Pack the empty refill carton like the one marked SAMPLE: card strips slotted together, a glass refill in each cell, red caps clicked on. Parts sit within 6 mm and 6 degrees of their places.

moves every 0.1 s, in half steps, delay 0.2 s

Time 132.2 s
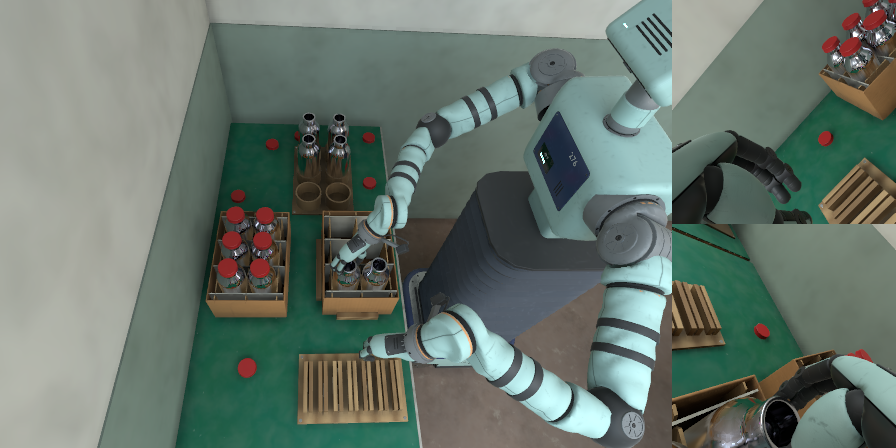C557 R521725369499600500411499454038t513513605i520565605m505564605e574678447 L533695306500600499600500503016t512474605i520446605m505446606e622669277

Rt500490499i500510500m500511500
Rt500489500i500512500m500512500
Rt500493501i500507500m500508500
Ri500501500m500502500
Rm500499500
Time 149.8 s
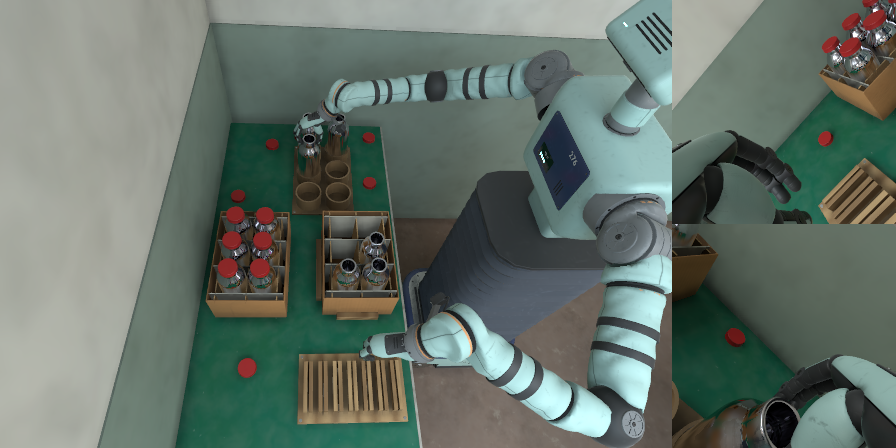C557 R490724478500600500400500505038t513513604i520563606m506564605e585683499 L533695307500600499600500503016t512474605i520446605m505446606e622668277

R502474500t504541482
R502450500t504541481i497478493m499477491
R504436500
R504426502m500477491
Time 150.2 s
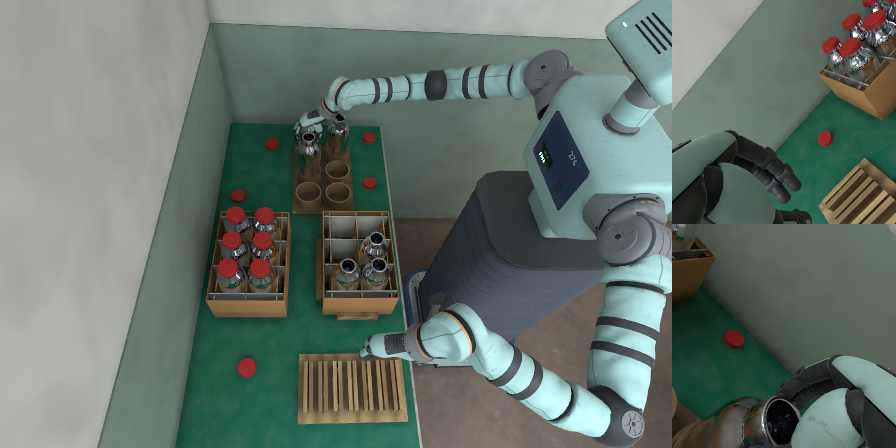C557 R490721478500600500400500506033t513517604i520563605m505563605e585682499 L532695307500600499600500503016t512474605i520446605m505446606e622669277

R502412502e485462511
R502402496e481456509
R509404476500496500500
R517414455500494500500
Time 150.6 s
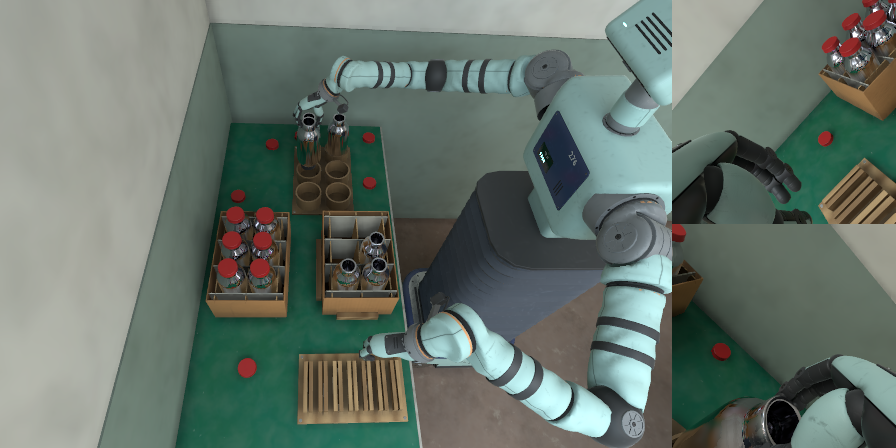C557 R490704478499600500400499505033t513517604i520563605m505562605e583676502 L533695307500600499600500503016t512474605i520446605m505446606e622669277

R526446427500490500500
R533478408500486498500
R536492400498484498500
R534496400498484500500
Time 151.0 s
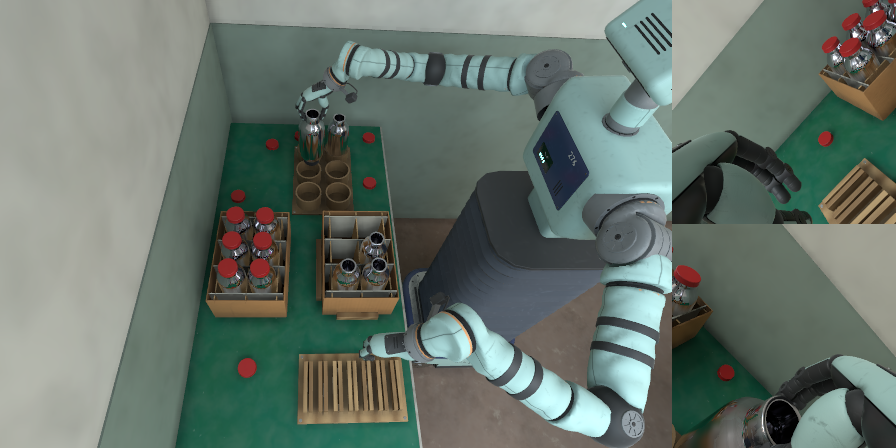C557 R495690465499600500400499499033t513517604i520563605m505563605e580670501 L533695307500600499600500503016t512474605i520446605m505446606e622669277

R534498400500486500500
R536498400500486500500
R536498400500484500500
R536498400498484500500
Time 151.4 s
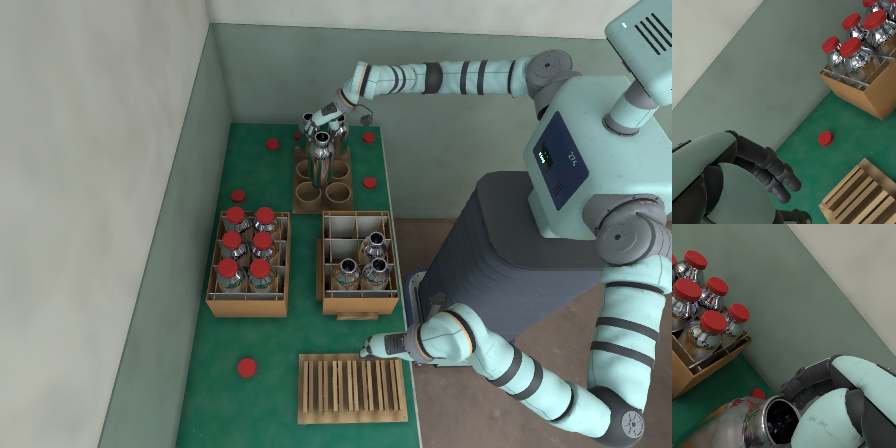C557 R502690443499600501401499488033t513517604i520563605m505563605e577673494 L532695307500600499600500503016t512474605i520446605m505446606e622669277

R536498400498486500500
R535498402500486500500
R536498402500486498500
R535496402498484500500
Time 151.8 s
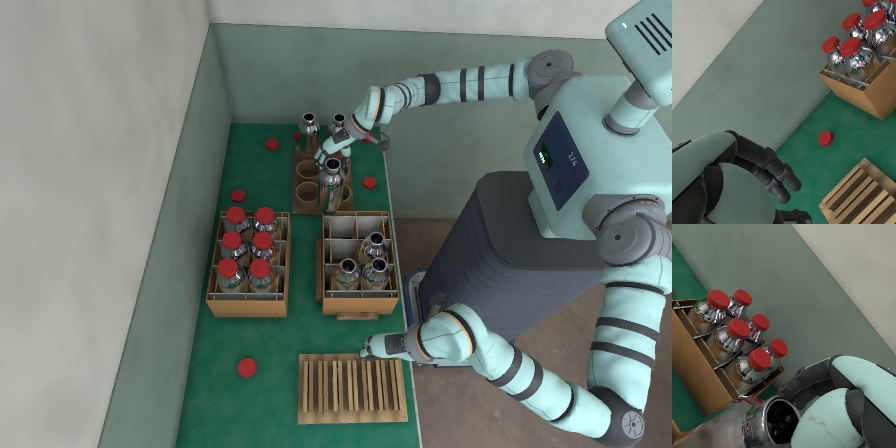C557 R509690420499600500403499477033t513517604i520563605m505563605e573674484 L533695306500600499600500503016t512474605i520446605m505446606e622669277

R535498404498484500500
R533498410498486500500
R526496429498490500500
R519496453500492500500
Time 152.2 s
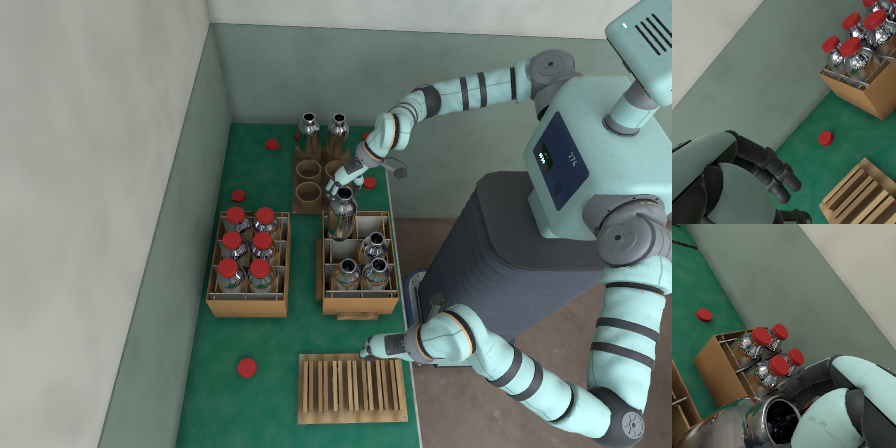C557 R517691397500600500406500466033t513517604i520563605m505563605e570674470 L533695306500600499600500503016t512474605i520446605m505446606e622669277

R511496479
hold
hold
hold
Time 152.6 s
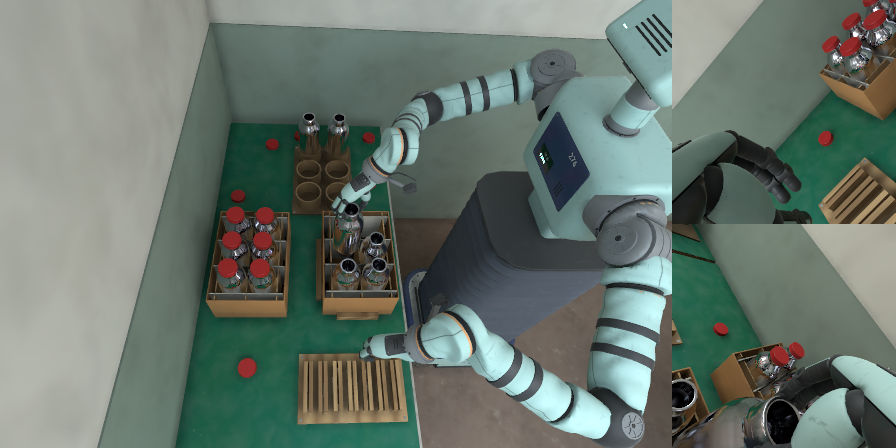C557 R520691388500600501408500461033t513517604i520563605m505563605e570672462 L533695306500600499600500503016t512474605i520446605m505446606e622669277

hold
hold
hold
hold
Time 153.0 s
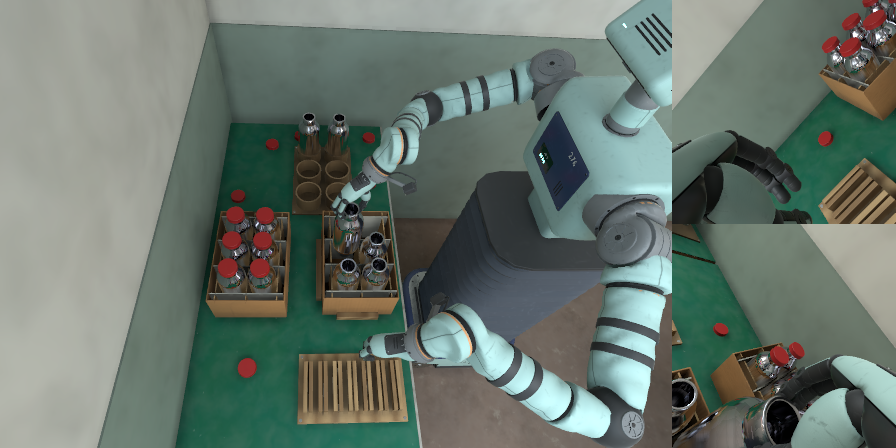C557 R520691388500600500408500461033t513517604i520563605m505563605e570673462 L533695306500600499600500503016t512474605i520446605m505446606e622669277

hold
R504516504
R506538506500500502500
R506542504
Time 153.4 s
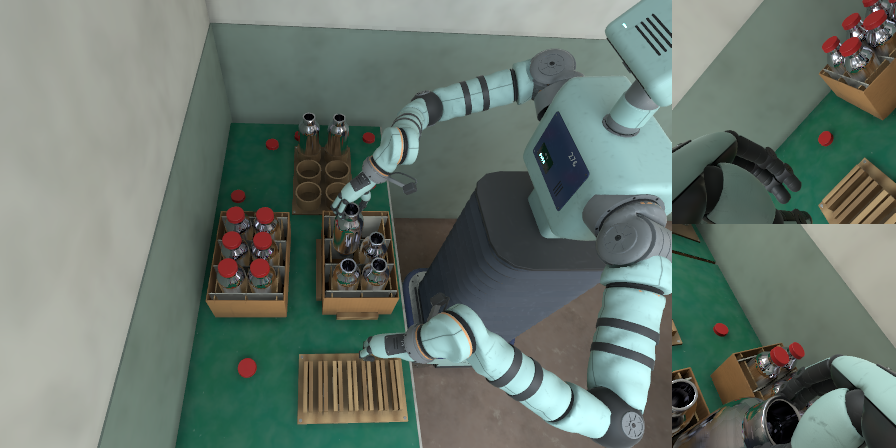C557 R520692388500600500408500461033t513517604i520563605m505563605e570673462 L533695306500600499600500503016t512474605i520446605m505446606e622669277

R506540504
R504536504
R504534502
R504536502
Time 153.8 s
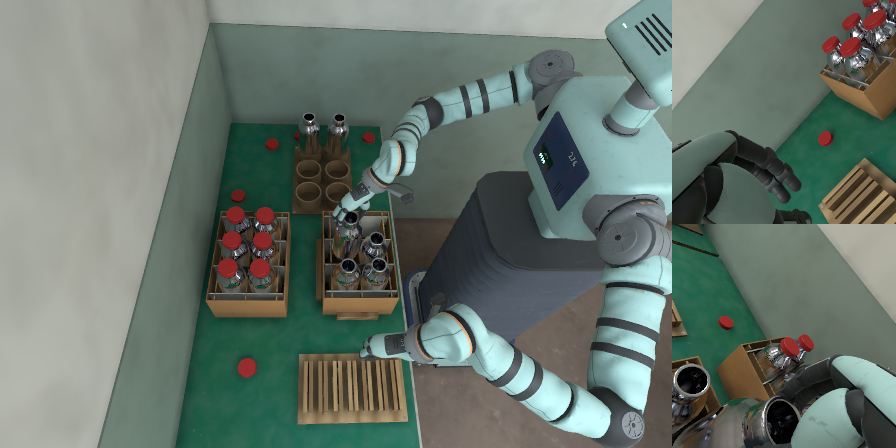C557 R520702389499600500408499461033t513517604i520563605m505563605e572678463 L533695306500600499600500503016t512474605i520446605m505446606e622669277

R502540502
R502546502
R502554502
R502550502
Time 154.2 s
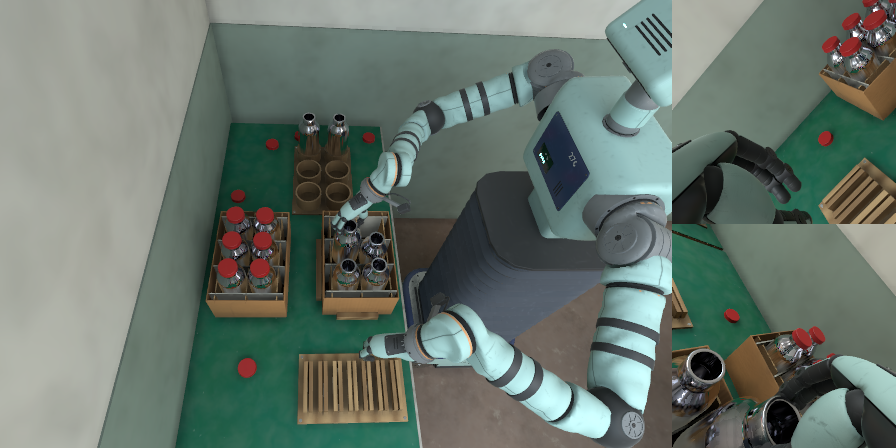C557 R520711389499600500408499461033t513517604i520563605m505563605e574682464 L533695306500600499600500503016t512474605i520446605m505446606e622669277

R504544504
R504532502
R502522502
R502508502
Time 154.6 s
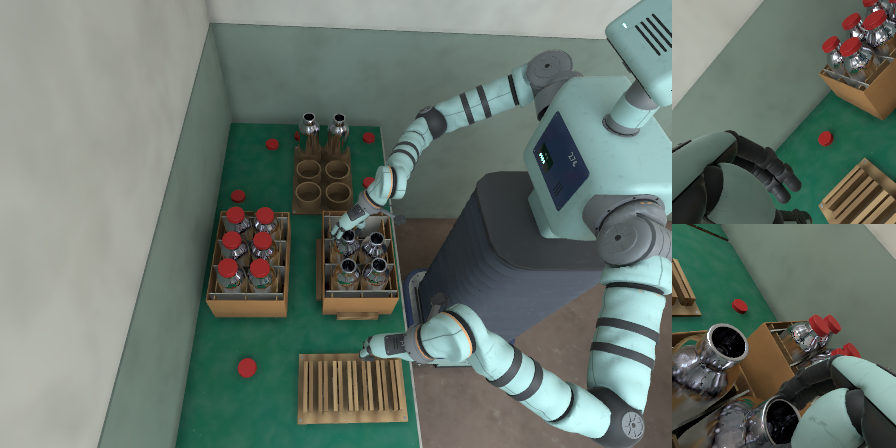C557 R520723389499600501408499461033t513517604i520563605m505563605e577687464 L532695306500600499600500503016t512474605i520446605m505446606e622669277

hold
hold
R502496502t502533488i498483496m500483494
Rt500512498i499494499m500494499
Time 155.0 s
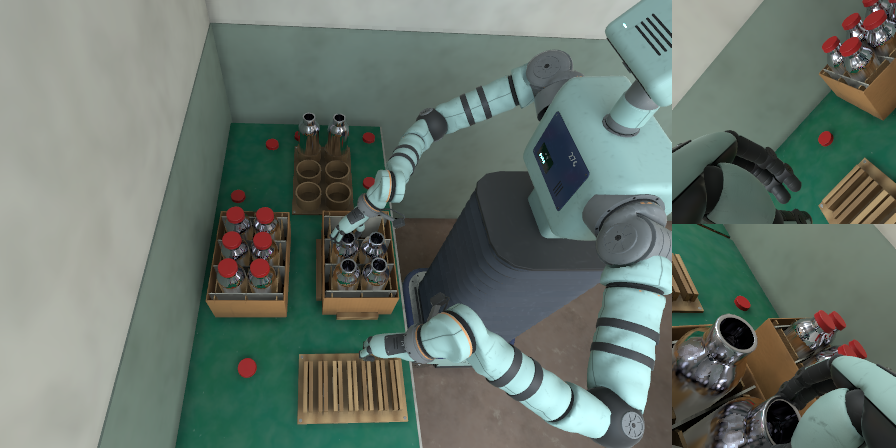C557 R520725389499600500408499461033t513517604i520563605m505563605e578688464 L533695306500600499600500503016t512474605i520446605m505446606e622669277

Rt500499500i500501500m500501500
Rt500499500i500501500m500501500
Rt501499500i500502500m500502500
Rt500499500i500502500m500502500
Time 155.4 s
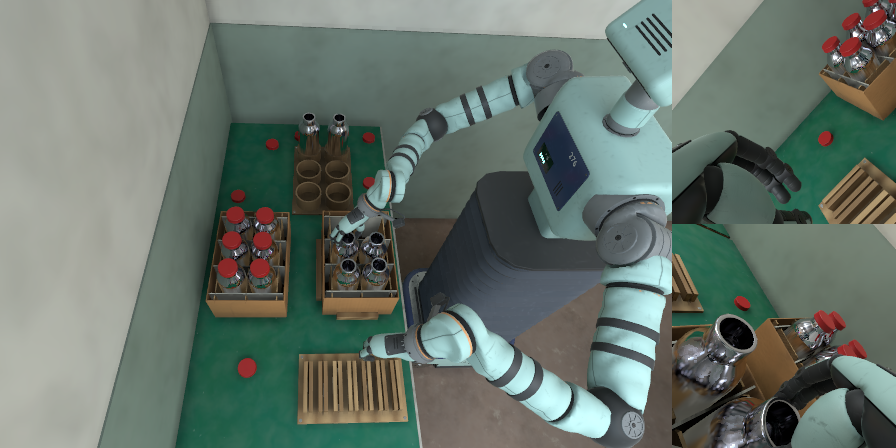C557 R520725389499600500408499461037t513514605i520564605m505564606e578688464 L533695306500600499600500503016t512474605i520446605m505446606e622669277

Rt500495499i500506500m500505500
Rt500490499i500511500m500510499
Rt500489500i500513500m500512500
Rt500493500i500508500m500508500
Ri500502500m501502500
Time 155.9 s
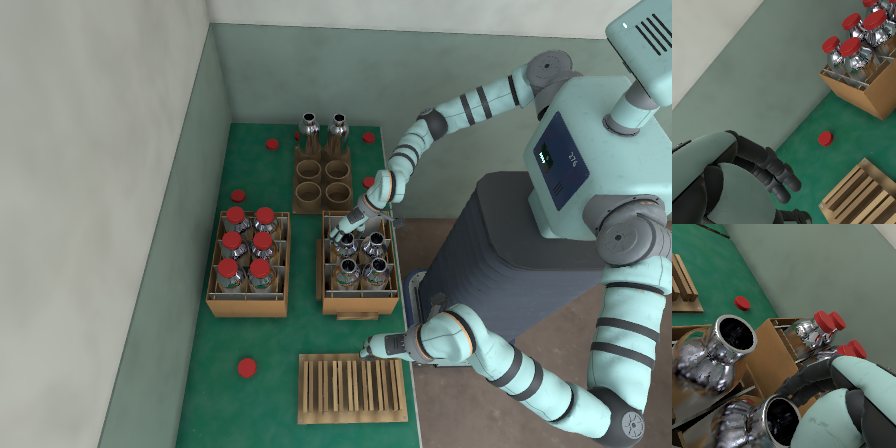C557 R520725389499600500408499461052t513507604i520573605m505572605e578688464 L533695306500600499600500503016t512474605i520446605m505446606e622669277

Ri500498500
R502492502
R502470502i500498500m500499500
R502446506500502500500
R502434528500504500500
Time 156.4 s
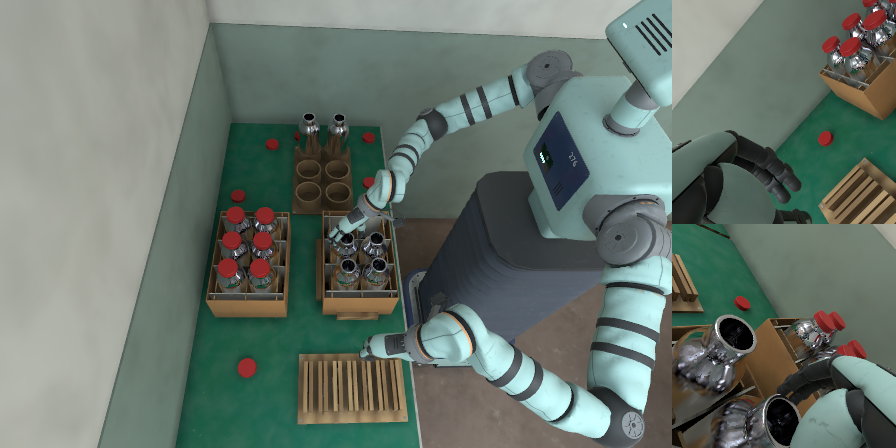C557 R520725389499600500408499461061t513503604i520577605m506576605e578688464 L533695306500600499600500503016t512474605i520446605m505446606e622669277

R501436556500508500500
R497458582500512500500e501490560
R496484602500514498500
R496496610500516498500
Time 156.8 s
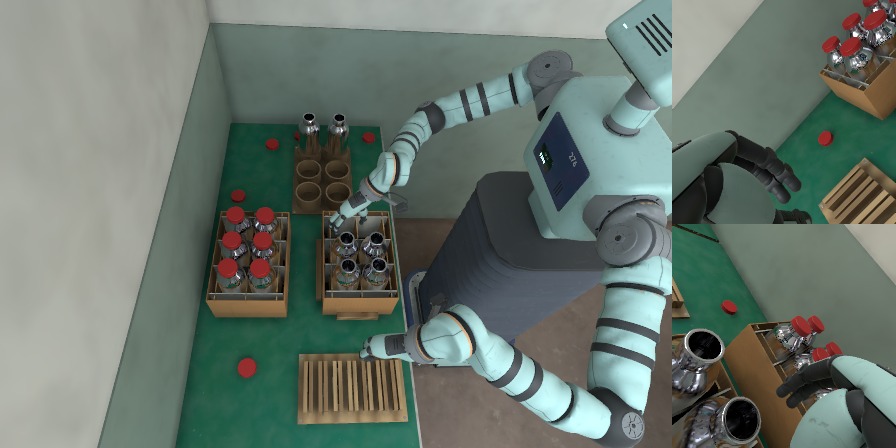C557 R520712395499600500407499464060t513503604i520576605m506576605e576685469 L533695306500600500600500503016t512474605i520446605m505446606e622669277

R498500610502516500500
R498500610502516500500
R496498608500516498500
R496498608500516498500
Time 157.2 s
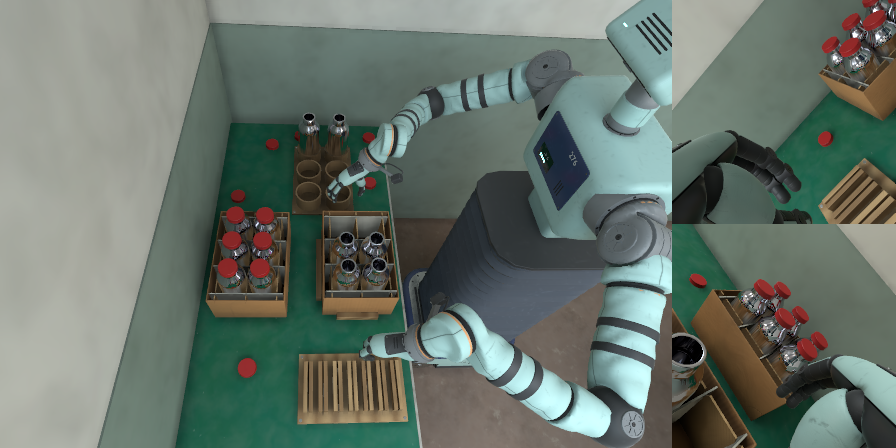C557 R519710418499600500403499475060t513503604i520576605m506576605e580686485 L533695307500600499600500503016t512474605i520446605m505446606e622669277

R498498608500516500500
R498498608500516500500
R498498608500516500500
R496498608502516500500
